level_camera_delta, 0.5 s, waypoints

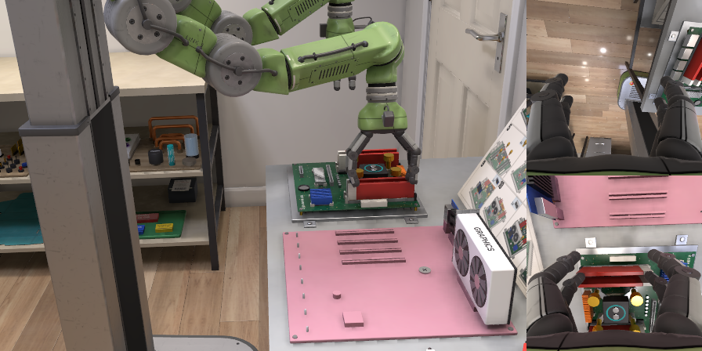R 214 513 1123, 0 97 -24, -100 0 0, 95, tips 18 -56 147, 18 56 147, -18 56 146, -18 -56 147. L 173 420 1534, 0 100 0, 6 0 -100, 126, tips 18 74 147, 18 -74 147, -18 -74 147, -18 74 147. Base. Camera 588, -2 41 91, 100 4 0

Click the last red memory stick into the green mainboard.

R496519494500499501499t500500500i500499500m500500500r500500500 L500500500 B500500500
